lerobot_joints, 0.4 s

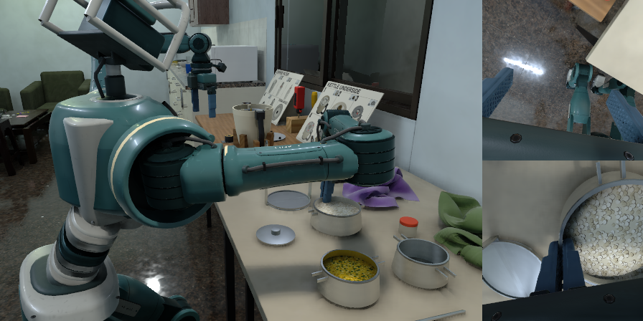R joints 95 32 -96 89 -83 80 -108, 509 -112 54, 3 12 -99, -25 -96 -13, 4. L joints -14 126 33 111 127 -90 36, 366 312 234, 0 0 -100, 0 -100 0, 110. Torso joints 255. Base. Camera -135 -745 455, 49 81 -32, 85 -52 -1
{"right_j1.pos": 95.4, "right_j2.pos": 32.2, "right_j3.pos": -95.8, "right_j4.pos": 89.4, "right_j5.pos": -83.2, "right_j6.pos": 80.3, "right_j7.pos": -108.5, "right_grip.pos": 3, "left_j1.pos": -14.4, "left_j2.pos": 125.7, "left_j3.pos": 32.8, "left_j4.pos": 110.9, "left_j5.pos": 127.3, "left_j6.pos": -90.1, "left_j7.pos": 35.9, "left_grip.pos": 100, "t1.pos": 254.6, "forward.pos": 0.0, "left.pos": 0.0, "turn_left.pos": 0.0}

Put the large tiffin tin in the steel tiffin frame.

{"right_j1.pos": 97.1, "right_j2.pos": 32.1, "right_j3.pos": -94.6, "right_j4.pos": 89.2, "right_j5.pos": -81.8, "right_j6.pos": 82.3, "right_j7.pos": -108.5, "right_grip.pos": 0, "left_j1.pos": -14.3, "left_j2.pos": 125.7, "left_j3.pos": 32.8, "left_j4.pos": 110.9, "left_j5.pos": 127.3, "left_j6.pos": -90.1, "left_j7.pos": 35.9, "left_grip.pos": 100, "t1.pos": 254.7, "forward.pos": -0.2, "left.pos": 0.1, "turn_left.pos": 0.0}
